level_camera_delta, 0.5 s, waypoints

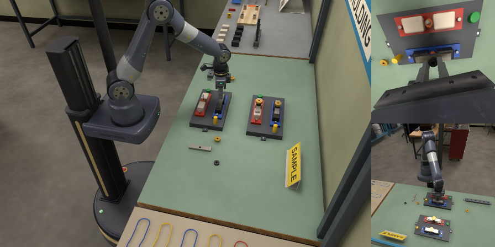R 118 868 1144, 1 100 0, 9 0 100, 23. Base. Camera 1816, -4 67 74, 100 6 0

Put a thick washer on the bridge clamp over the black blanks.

R500516499500500500491 B500500500
